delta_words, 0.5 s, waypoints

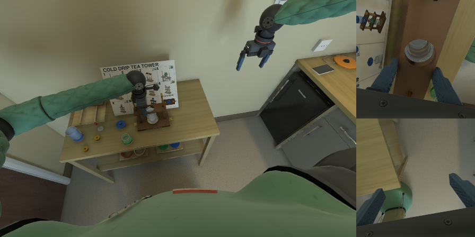R 349 468 608, 0 100 0, 98 0 19, 110. L -184 665 497, 1 100 0, 19 0 -98, 57. Base. Camera 807, 0 84 55, 100 0 0

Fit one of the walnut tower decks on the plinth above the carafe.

R right 0 L down 4 tipleft 1 open 16 B500500500
